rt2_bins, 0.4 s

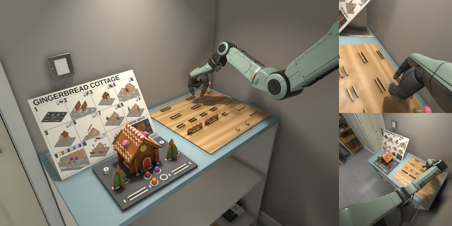R 759 124 80, 2 3 -100, 74 67 3, 13, tips 19 34 149, 20 78 150, 8 53 89, -13 49 79. Camera -253 689 631, 80 -32 -50, -39 -92 -4

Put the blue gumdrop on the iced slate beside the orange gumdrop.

0 155 118 111 128 128 126 228 128 128 128 128 128 128 128 128 128 128 128 128
